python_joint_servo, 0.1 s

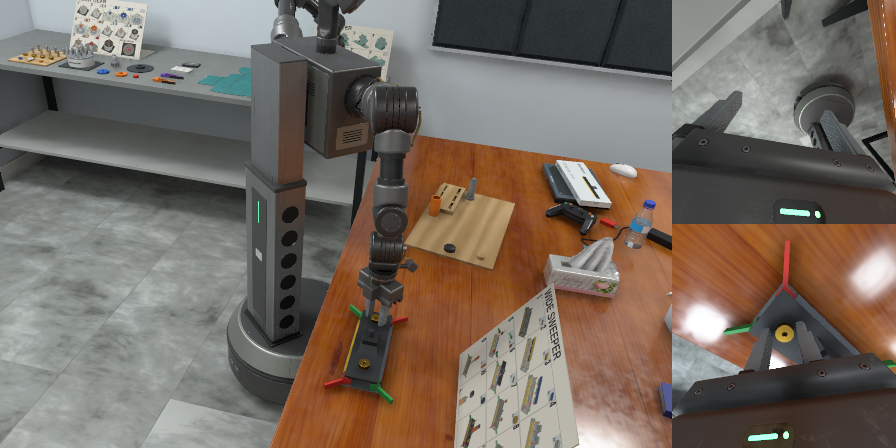R joints 53 131 -147 104 -3 10 -132, -171 -633 51, 0 0 -100, 13 -99 0, 34. L joints -34 127 9 120 -50 13 139, 401 476 192, 0 0 -100, 0 -100 0, 110. Torso joints 703. Base. Camera -898 -1430 975, 50 69 -53, 83 -55 7
right.servo_j([0.928, 2.290, -2.567, 1.807, -0.057, 0.167, -2.301])
right.gripper.move(0.034)
left.servo_j([-0.587, 2.222, 0.164, 2.096, -0.866, 0.219, 2.429])
left.gripper.move(0.110)
torso.move(0.703)
base.move(0.000, 0.000, 0.000)

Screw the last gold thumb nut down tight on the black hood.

right.gripper.move(0.000)
